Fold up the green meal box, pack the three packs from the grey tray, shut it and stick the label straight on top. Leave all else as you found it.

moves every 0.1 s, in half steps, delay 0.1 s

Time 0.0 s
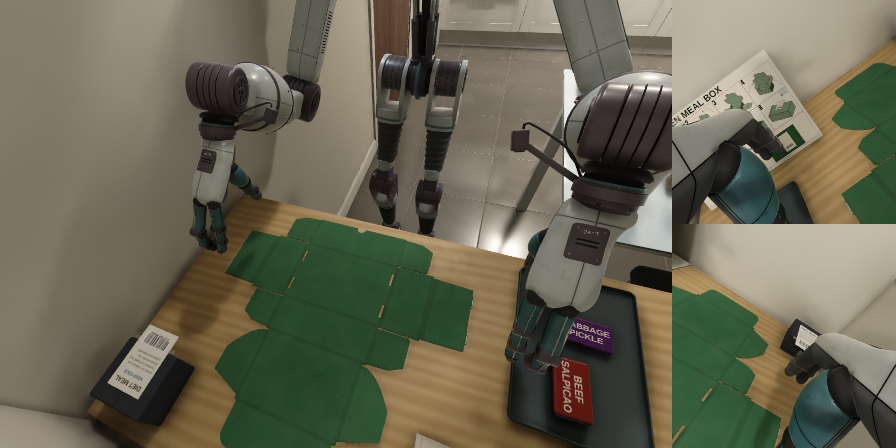C552 R433625358500600500458500409119t521486652i530630654m506630655e457633477 L555615298500600500542500591119t521513652i530370654m506370654e630615397

hold
Le517488494
Le543468485
Le562452478
Le565444480
Le563442480
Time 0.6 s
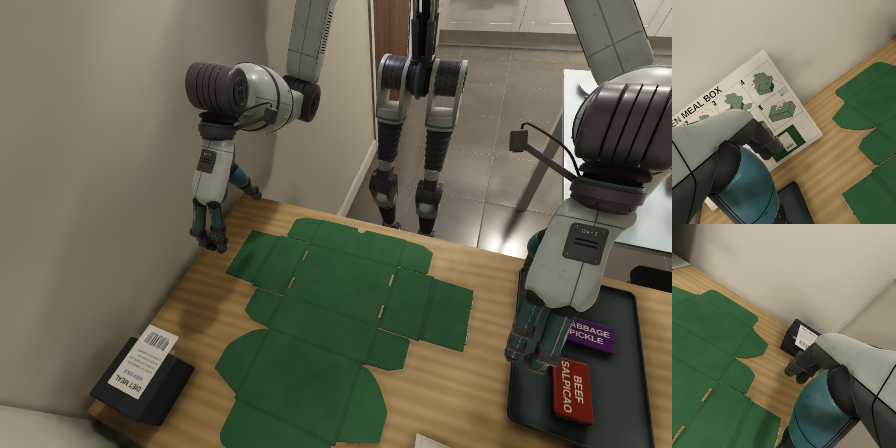C552 R433625358500600500458500409119t521486652i530630654m506630655e457633477 L555616298501600500542500591119t521513652i530370654m506370654e640607394

Le559438480
Le554438479
Le550436480
Le546434480
L500500500e542436481
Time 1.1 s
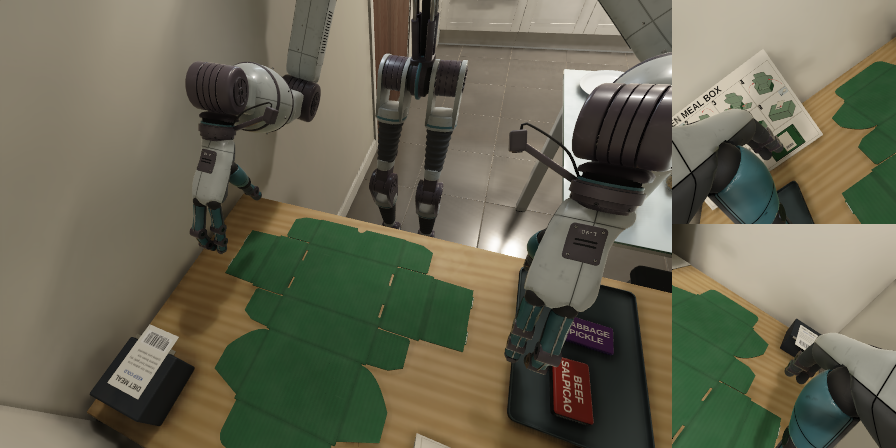C552 R433625358500600500458500409119t521486652i530630654m506630655e457633477 L555615297501600499542500591119t521513652i530370654m506370654e653592389

Le535442484
hold
hold
hold
hold
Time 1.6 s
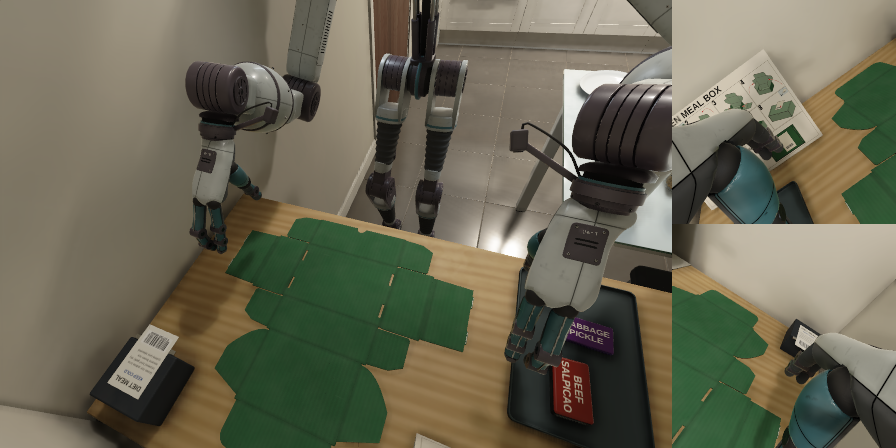C552 R433625358500600500458500409119t521486652i530630654m506630655e457633477 L555616298500600500542500591119t521513652i530370654m506370654e657584387

hold
hold
B500501500
B498505501
B496511502
B494517502
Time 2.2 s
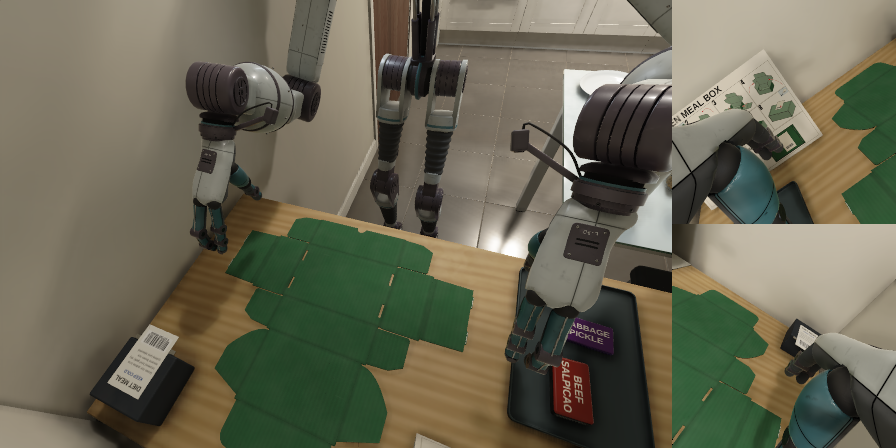C552 R434625358500600500458500409119t521486652i530630654m506630655e459633476 L555615297501600500542500591119t521513652i530370654m506370654e659584387

B493523503
B491528504
B489532505
B488535505
B487538505
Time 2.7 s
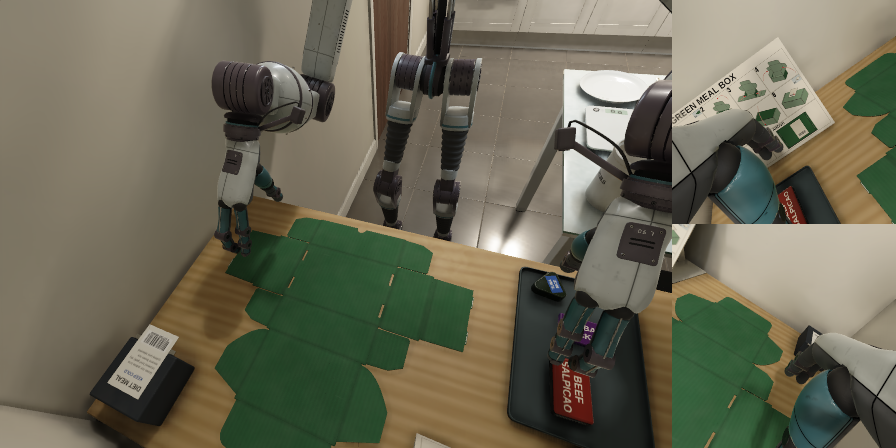C552 R450625355500600500459500409119t521486652i530630654m506630655e474633473 L572615296500600500540500591119t521513652i530370654m506370654e676584387

B487539505
B486539506
B487537506
B488535505
B490532504
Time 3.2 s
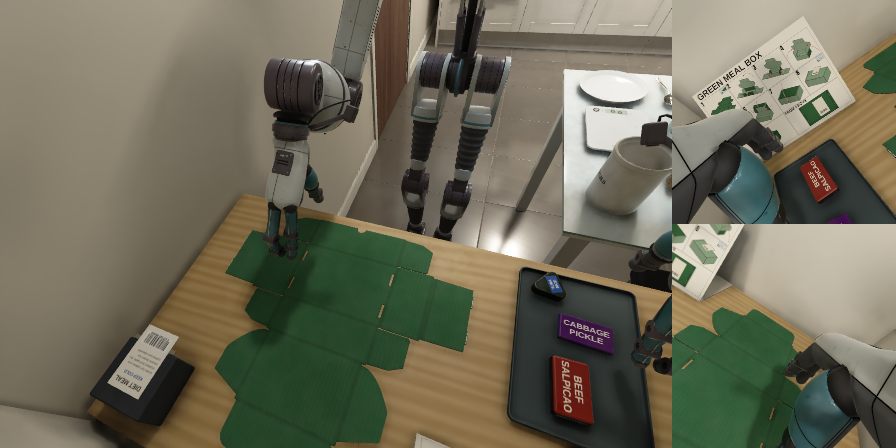C552 R473625351500600500461500408119t521486652i530630654m506630655e494633470 L596615294500600500539500592119t521513652i530370654m506370654e698584387

B491528504
B492523504
B494517503
B496511501
hold
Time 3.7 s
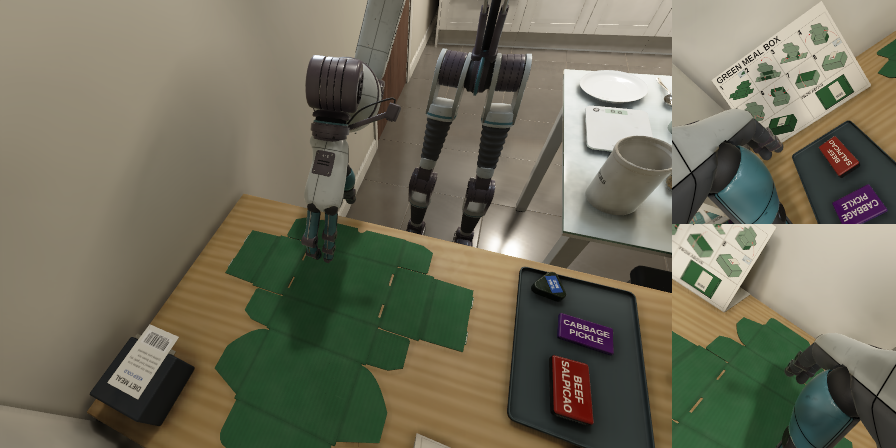C552 R488625349499600500462500407119t521486652i530630654m506630655e505633468 L612615294500600500538500593119t521513652i530370654m506370654e710584388

hold
hold
hold
hold
hold
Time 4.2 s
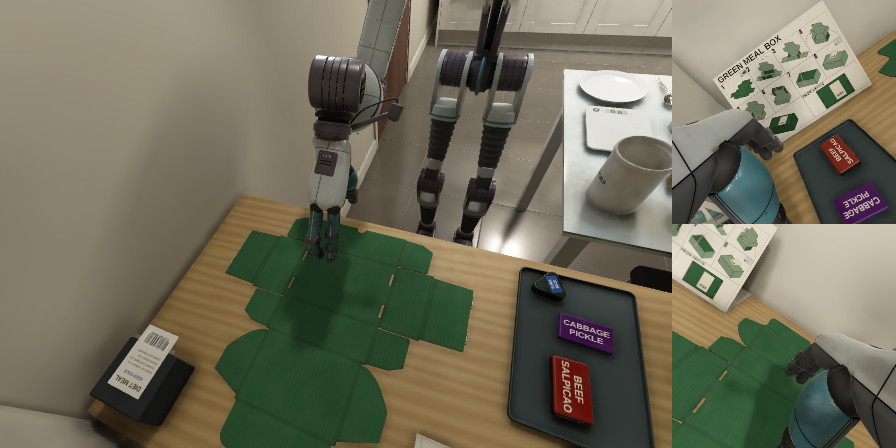C552 R487625349500600500462500407119t521486652i530630654m506630655e505633468 L611615294500600500538500593119t521513652i530370654m506370654e710584387

R477506500502500499500e471492507 L478506504
R450516500504502499500e459486510 L449516511502498499500
R425528499 L415532517504498499500
R420532497503504497500 L397538518506498498500
R418534499505504496500 L390546522505498496500
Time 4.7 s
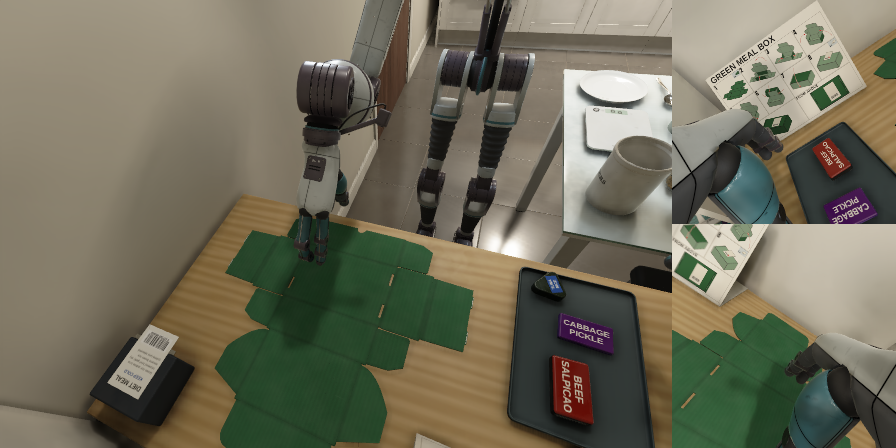C552 R478628349500600502461502408119t521486652i530630654m506630655e498630470 L601619296500600501537499593119t521514652i530370654m506370654e699590384

R420532499505504496500 L392542522505498496500
R418528499504502499500 L392540522504498499500
R419532501504502499500 L390544524504498499500
R419532501505502496500 L390544524504496499500e408528484
R418532499505504496500 L390542522505496496500
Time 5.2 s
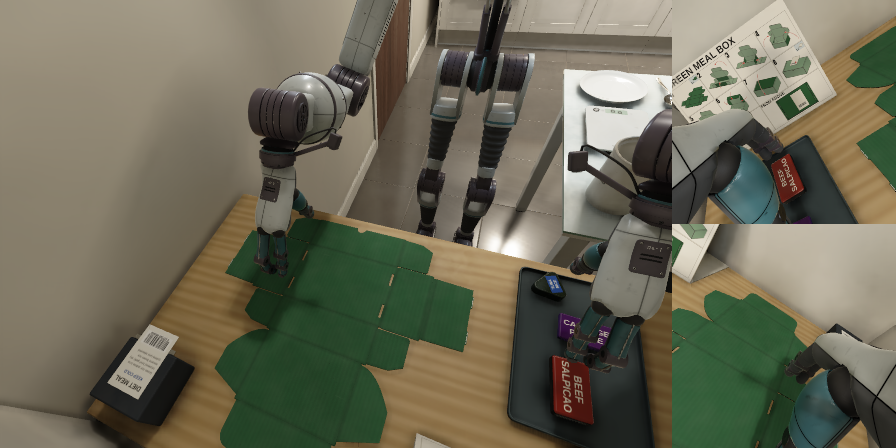C552 R458637349503600507459508409119t521486652i530630654m506630655e491626469 L573630302502600506535493594119t521514652i530370654m506370654e676599379

R418530499504504499500 L389542520
R421534500504504499500 L390544522504498499500
R425532501504502499500 L392544524504498499500
R435532500504502499500 L394542523504498499500
R457534502 L410542518504498499500e419508501
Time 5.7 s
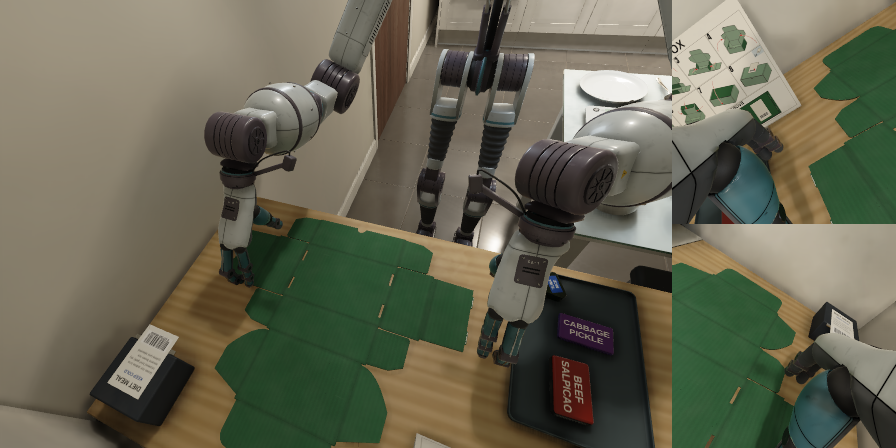C552 R438645349506599512457513411119t521486652i530630654m506630655e484621467 L546641307504599511532488594119t521514652i530370654m506370654e651604378

R476534503 L431542514502498499500
R493534504 L464542511
R501532504 L486546510
R504532505 L500546506
R504530505 L502542506
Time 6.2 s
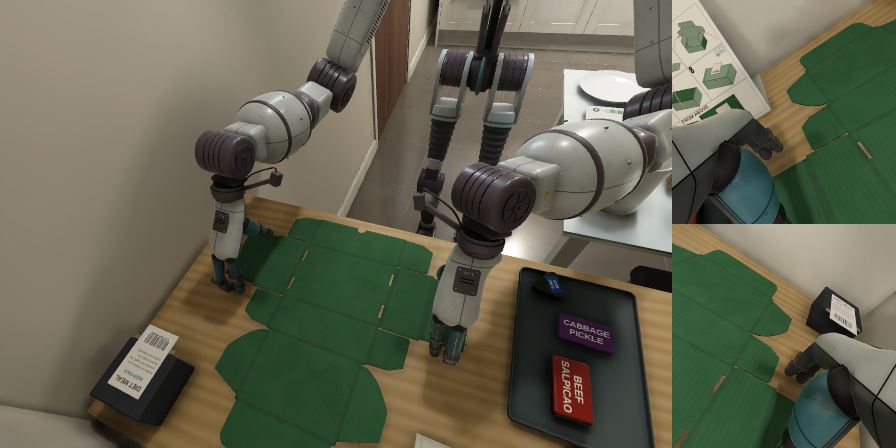C552 R434653350506599513457514411119t521486652i530630654m506630655e484622469 L534652310504599513531486594119t521514652i530370654m506370654e642607380

R501522504 L501528504
L501510502500500500500
hold
R500504500
hold
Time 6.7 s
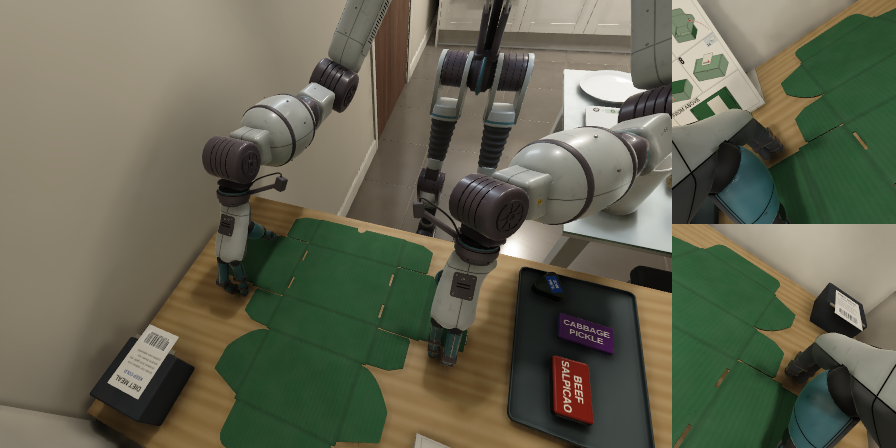C552 R434656350505599512457513411119t521486652i530630654m506630654e485623470 L534657311504599513531487594119t521514652i530370654m506370654e643608381

hold
R510502505 L505500509
R522500512 L511500522
R532498518 L520498532
R536496523 L527498536
R541496534m500498501 L537498539e547508511
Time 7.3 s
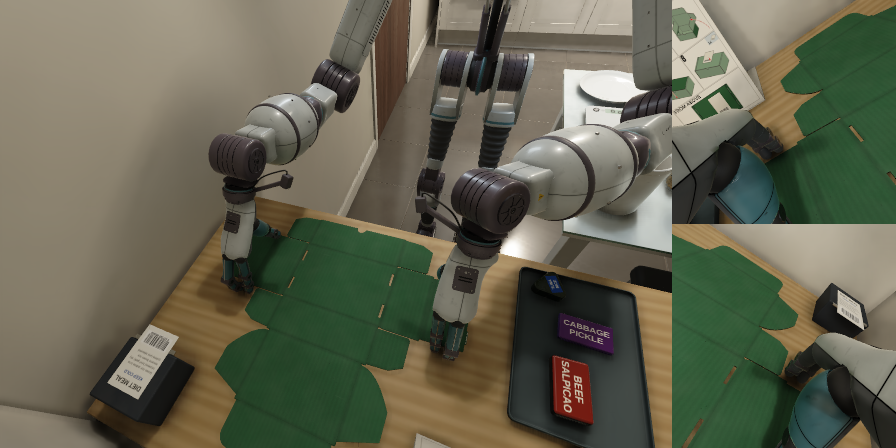C552 R438656353505599512456513411119t521486652i530630654m506631654e487626474 L537657315504599512531487594119t521514652i530370654m506369654e648610383

R547498545 L544500543m500501500e556508513
R553502551 L549500546m500502501e559508516
R553502553502502499500 L550502548m500501500
R553500553 L550500548
R553502553m501500500 L550502548502502499500
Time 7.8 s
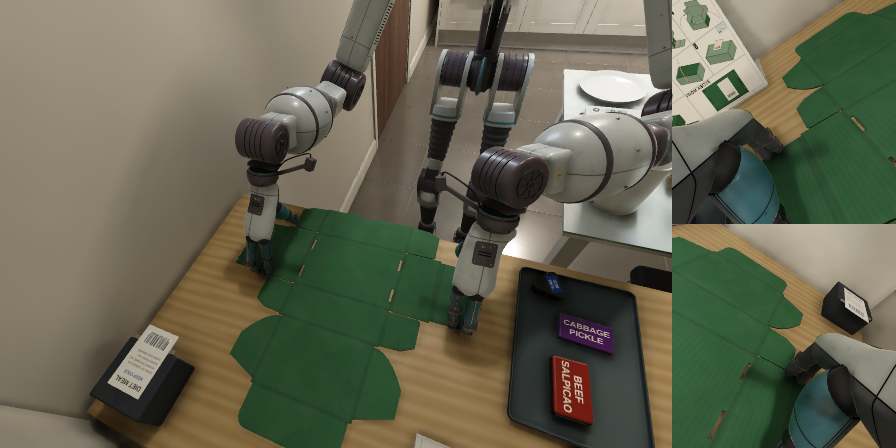C552 R450656364505599512456513411119t521486652i530630654m505630655e492633486 L548656327504599512531487594119t521514652i530370654m506370655e662613388

R553500551 L551502545
R552500549 L549500546
R549500546501500498500 L544502543
R544502543m500499499 L539500539
R535502535 L532502530e536496510
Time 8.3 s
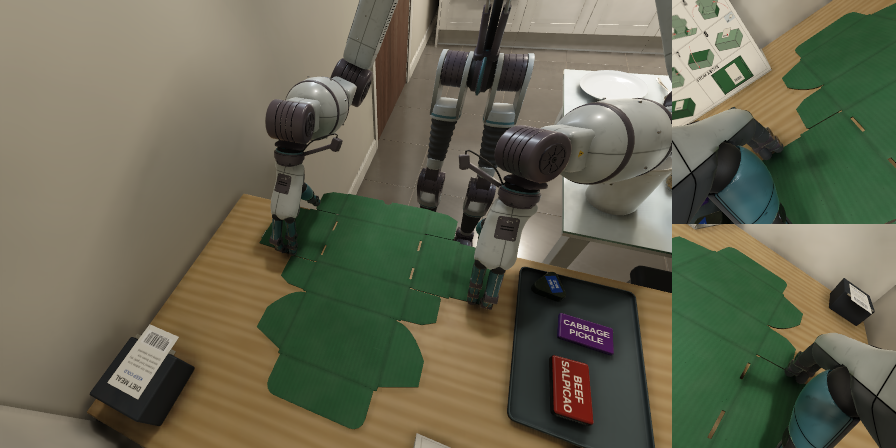C552 R463656377506599512455513411119t521486652i530630654m506631655e498638498 L560656338504599512532487594119t521514652i530370654m506369654e676615393

R529502527502500499500 L526502524
R517502514 L515502514
R506498507m500500501 L506498505
R495474497 L499478496
R493450492498496501500 L492456486
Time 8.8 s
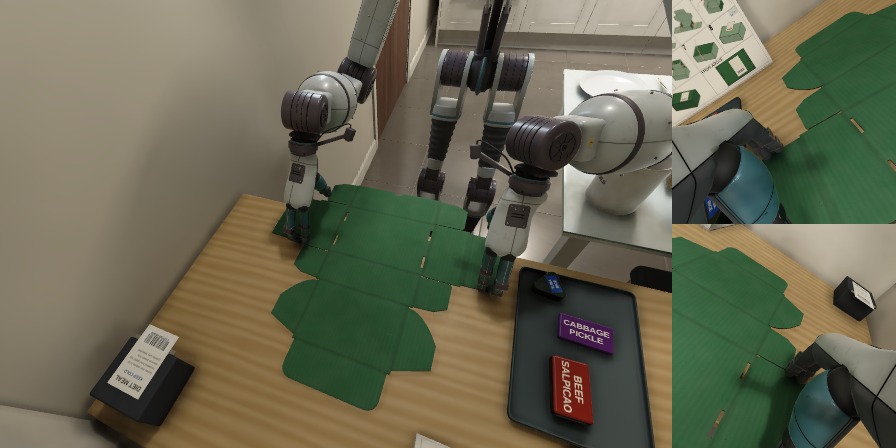C552 R468655382506599512455513411119t521486652i530630654m506631654e499639501 L564656342504599512532487594119t521514652i530370654m506370654e680614394

R516444491490482507500 L468448468
R548460500482464516500 L444462452498502501500
R571480508475454520500 L422482442
R577488513471450521500 L414494436496502501500e412490463
R582496517471448521500 L407504434494502502500e409488468
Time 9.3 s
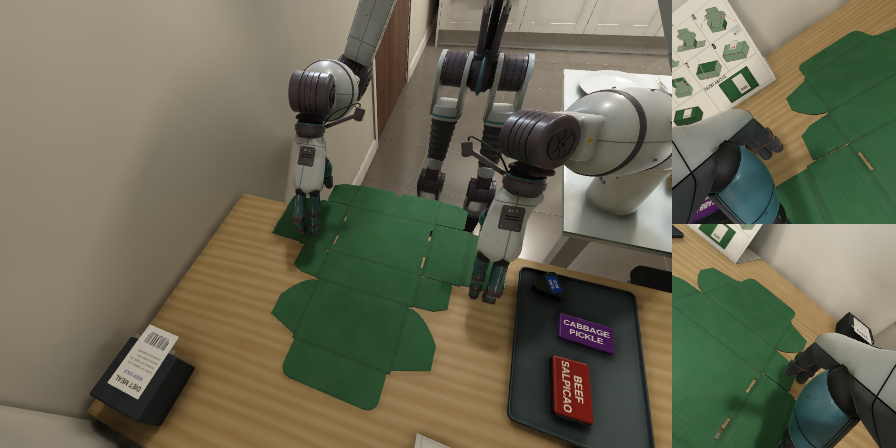C552 R477645380493600499478497403119t521486652i530630654m506630655e498638512 L552647332504599512533487594119t521514652i530370654m506370654e664611386

R582500522471448521500 L408506429492504502500e410486472
R583502526469448522500 L408506429493504504500e408484477
R577506529471452521500 L416508435493502504500e415482481
R552504520481468512500 L444506458
hold
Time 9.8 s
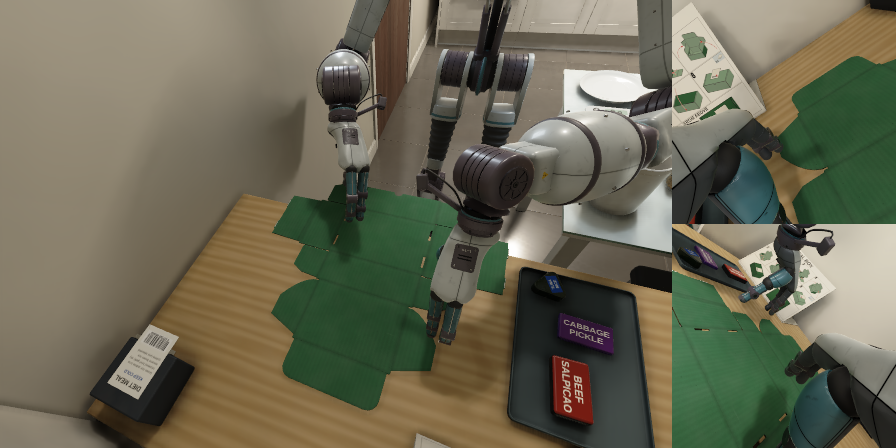C552 R496645385481593469522474406119t521486652i530630654m506630655e496635534 L531649315503600508535491593119t521514652i530370654m506370654e643607380

R502500501498496499500
R502502499 L504502499498500501500
L502500499
Re517510495
Re545524489
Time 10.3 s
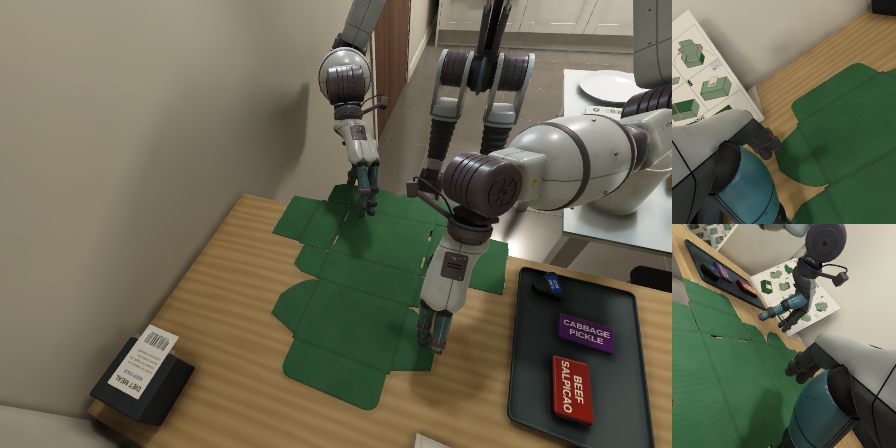C552 R497645385482593467525472407119t521486652i530630654m506630655e496635535 L530649314503600507535493593119t521514652i530370654m506370654e643607380

Re566532483
Re575532480
Re577530477
Re578528475
Re579528470
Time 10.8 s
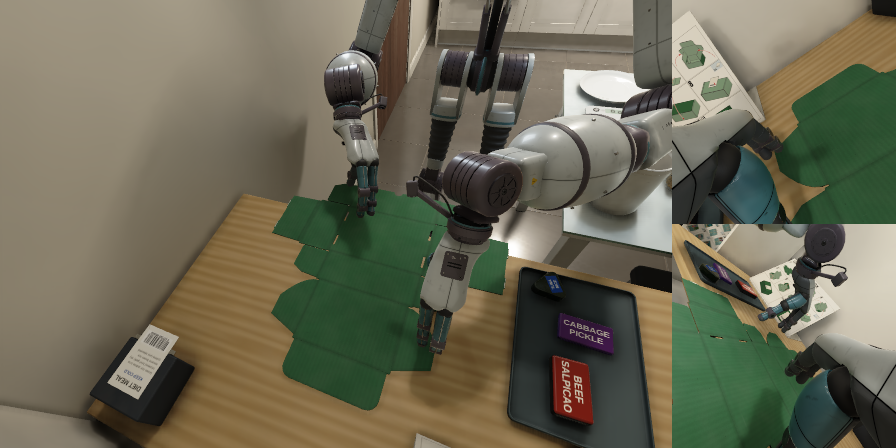C552 R497645385482593467525472408119t521486652i530630654m506630655e514643530 L530649314502600507535493593119t521514652i530370654m506370654e643607380

Re580524468
R500500500e580520466
Re578516462
Re578514460
Re577512458
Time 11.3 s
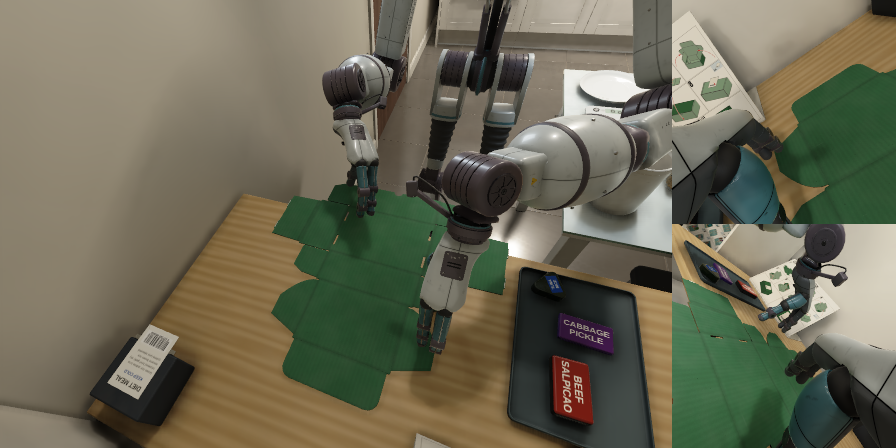C552 R497645385482593467525472408119t521486652i530630654m506630655e533648522 L530649314503600507535493593119t521514652i530370654m506370654e643607380

Re577508456
R500500500e562504463
Re533502478
hold
hold
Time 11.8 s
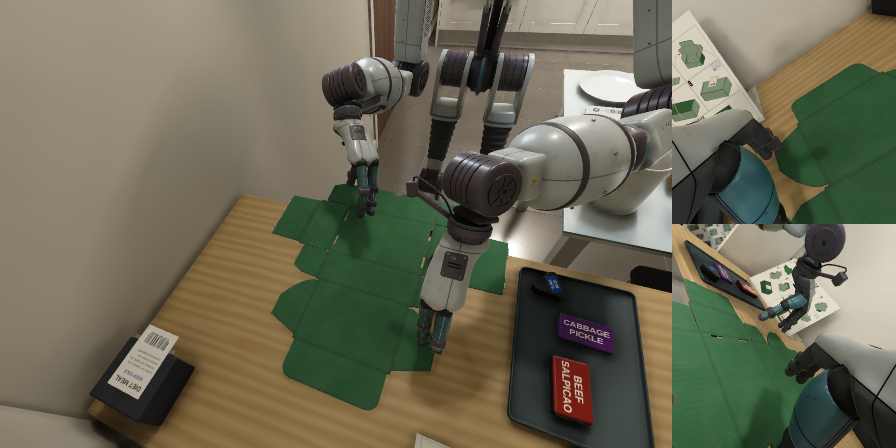C552 R497645385482593467525472407119t521486652i530630654m506630655e545649516 L530649314503600507535493593119t521514652i530370654m506370654e643607380

hold
hold
hold
R531504514490480509500 L465504473498502501500
R561506530478460519500 L430506446496502501500
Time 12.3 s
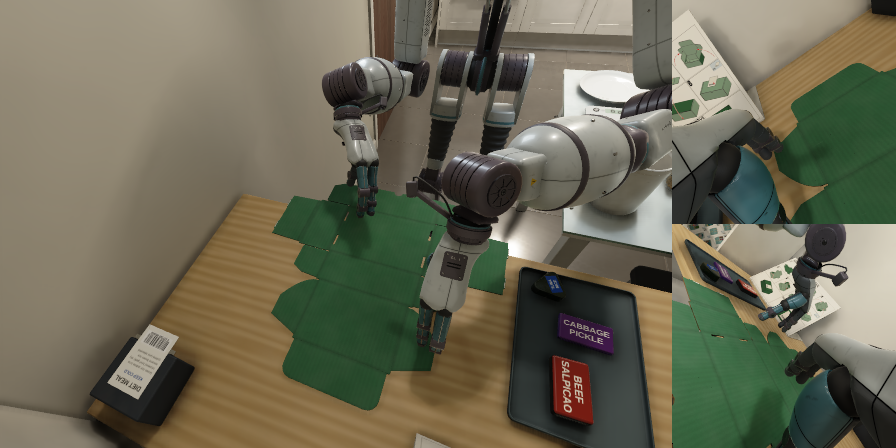C552 R497645385482592467526472408119t521486652i530630654m506630655e544649518 L529649314503600507535493593119t521514652i530370654m506370654e641607380

R575512542471450523500e471482627 L405506432496502501500
R569512544471450521500e455476624 L405504434494502502500
R561512538474454518500e416466619 L407504432493502504500
R551514533479462514500e403462602 L411510431493502504500
R528508519487478506500e434474559 L411506431492502502500
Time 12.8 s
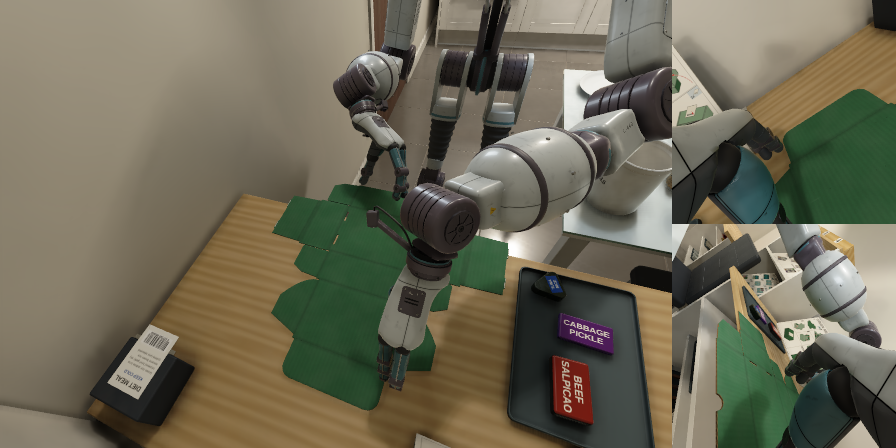C552 R514647394484579441564463433119t521486652i530630654m506630655e530642547 L508651297501600505537495593119t521514652i530370654m506370654e613596377

R511504509494490502500 L412502434492502502500
L426508447492502502500e389426506
L443504456e408426506
L467496472e445448504
L488502489e480484502
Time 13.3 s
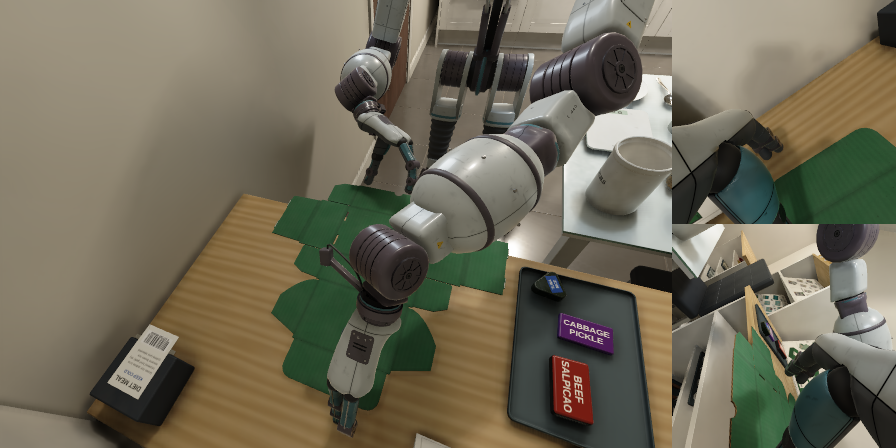C552 R517647395486576437569462439119t521486652i530630654m506630655e527641549 L489652283501600501539499592119t521514652i530370654m506370654e587578378

Le504504499
R501498498
hold
hold
hold
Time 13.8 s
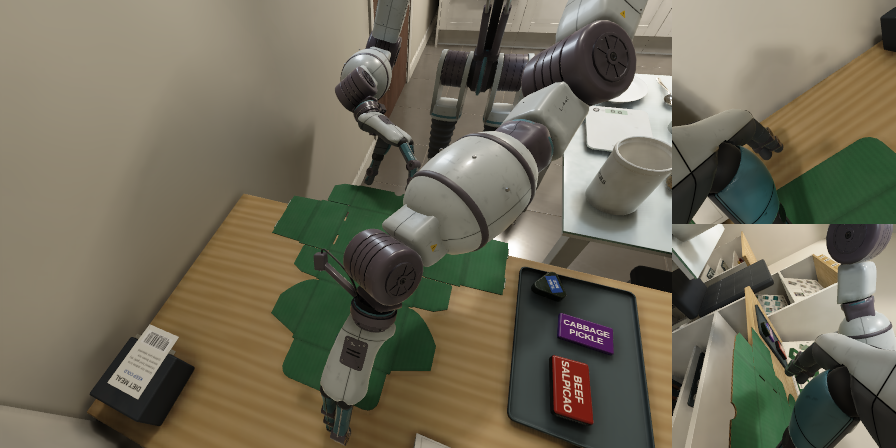C552 R517647395486576437570462439119t521486652i530630654m506630655e526641549 L489652282500600500538500592119t521514652i530370654m506370654e588578378

R498500501 L498502501
R498502501 L499504502
hold
L498502501
hold
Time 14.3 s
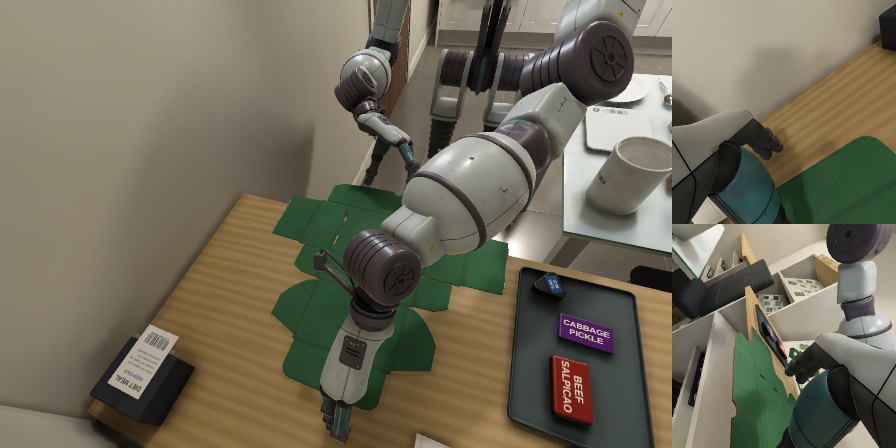C552 R516648395486576437569462439119t521486652i530630654m506630655e526641550 L488653283500600500538500592119t521514652i530370654m506370654e587579378

hold
hold
Lt511494502i500495498m500498500
Lt549464500i502486494m500489498
Lt573427482i505467481m500472493
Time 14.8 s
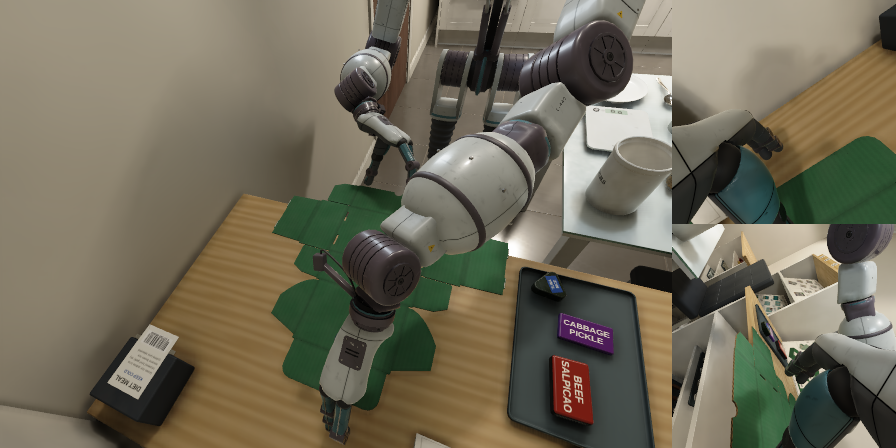C552 R517648395486576437569462439119t521486652i530630654m506630655e526641550 L488653283500600500538500592119t537506654i530366652m506367654e587578378

Lt561398457i507458470m500456483
Lt510393442m500458479
Lt478423454i503485486
Lt481466478i501495494m501486488
Lt488490495i500504502m501496495
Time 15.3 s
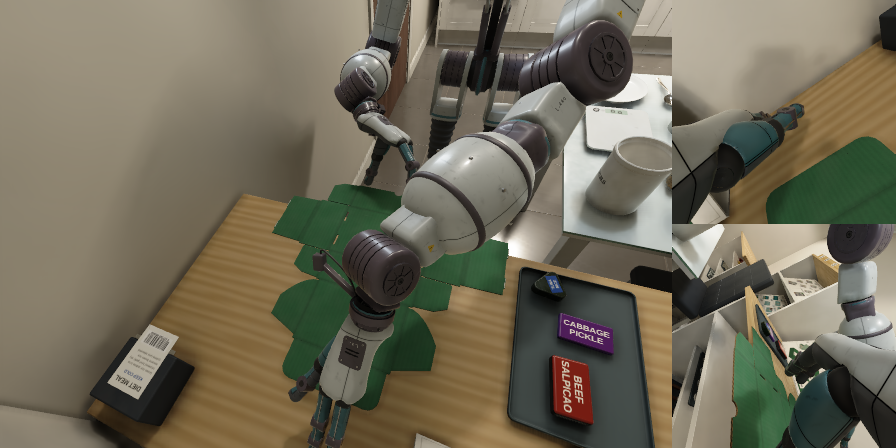C552 R517648395486576437569462439119t521486652i530630654m506630655e526641550 L488653283500600500538500592034t580376593i537328626m506315631e587578378

Lt500501502i498525513m500513509
Lt501502502i497552512m500547519
Lt504505504i497562499m500567511
Lt501504503i499542492m501557499
Lt504504501m500533493
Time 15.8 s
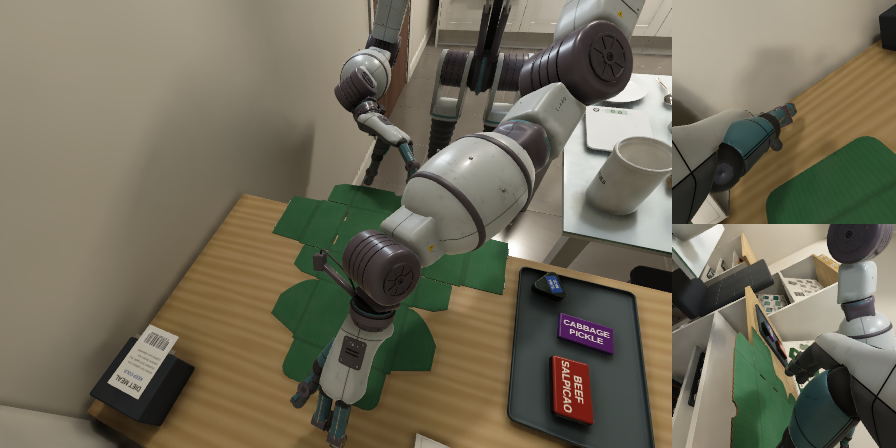C552 R517648395486576437569462439119t521486652i530630654m506630655e526641550 L488653283500600500538500592000t581380597i533393634m507379644e587578378

Lt503502500i500506496
Lt502502501m500508496
hold
R494510500 L500514500498500501500i500501499
R485522498500498500500 L498532501494500502500e497502503
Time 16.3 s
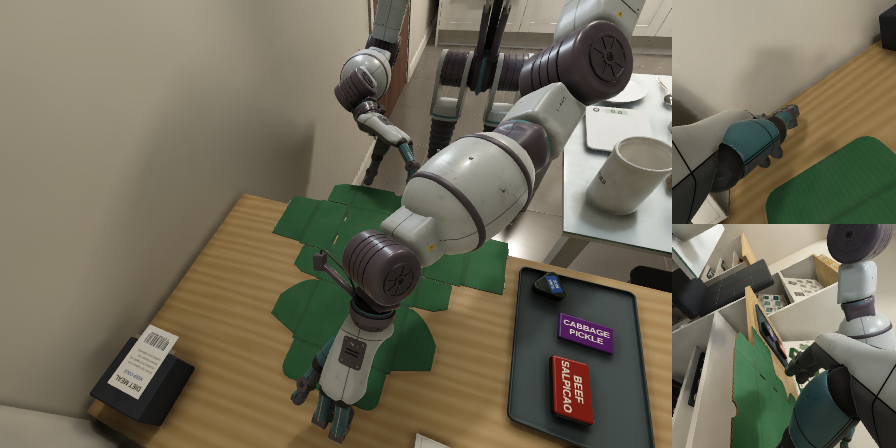C552 R516648395486576437570462439119t521486652i530630654m506630655e526641550 L488654282500600500538500592000t583382598i533399630m507395637e587579379

R480532496 L498548501493500504500e493502506
R483532492 L497548497493498504500e488500508
R492528494 L499534496e488500508
R497530497 L500520500e495502504
R496526495 L501502498498500501500e502500499
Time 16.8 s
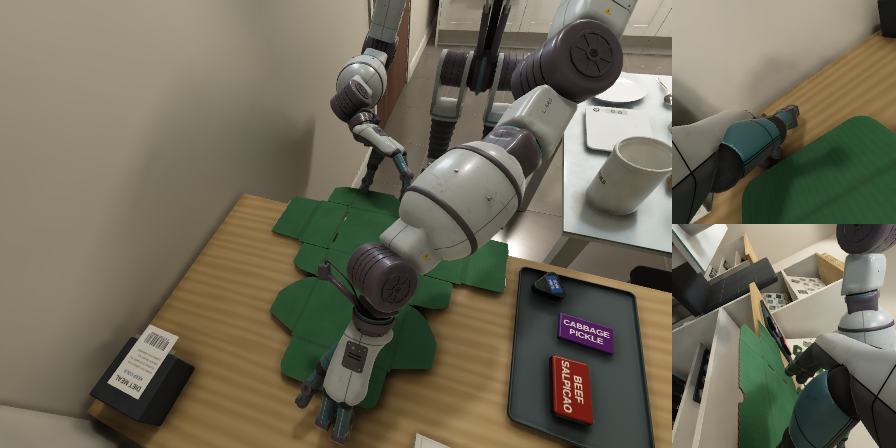C552 R513656394487576437570462440119t521486652i530630654m506630655e524640550 L488663282498600496538505593000t583382599i533400630m507395637e584579380

R496526493 L500496500
R498520494 L505502509
R499512498 L509502522e550518479
L515502531t501500500e569522471
Rt501500500 L517500537e565520474
